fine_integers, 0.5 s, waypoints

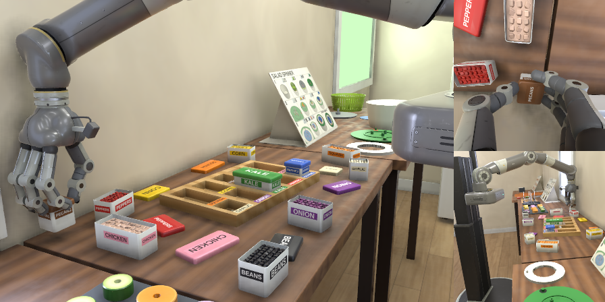R 674 433 946, -1 4 -100, -26 97 4, 49, tips 0 -32 174, 30 12 172, 0 40 179, -30 37 179. Base. Camera -97 770 1220, 67 -70 -24, -72 -69 -2
67358,43349,94573,4040,-31100,-607,4884,0,-3212,17417,3034,1152,17214,0,4001,17873,-3034,3743,17854,0,0,0

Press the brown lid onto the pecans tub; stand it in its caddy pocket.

67406,39015,100259,-1031,-31403,-559,3390,0,581,15735,3034,1085,17173,0,879,17020,-3034,915,17005,-9,0,-5
